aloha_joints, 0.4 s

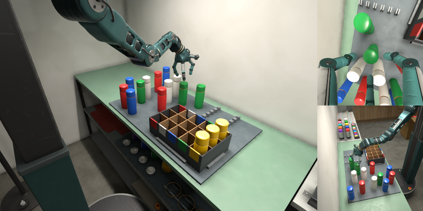R joints -24 47 54 -33 -63 -137, 675 185 222, 16 -6 -99, -95 25 -17, 75, tips 0 -46 152, 40 23 152, -40 23 153. Torso joints 755. Base. Camera -94 -522 632, 54 66 -52, 78 -63 0
[-0.413, 0.817, 0.950, -0.574, -1.104, -2.387, 0.51, 0.000, -0.046, 0.152, 0.040, 0.023, 0.152, -0.040, 0.023, 0.153, 0.755, 0.000, 0.000, 0.000]

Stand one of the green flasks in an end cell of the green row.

[-0.415, 0.831, 0.842, -0.605, -1.018, -2.319, 0.51, 0.000, -0.046, 0.152, 0.040, 0.023, 0.152, -0.040, 0.023, 0.153, 0.755, 0.000, 0.000, 0.000]
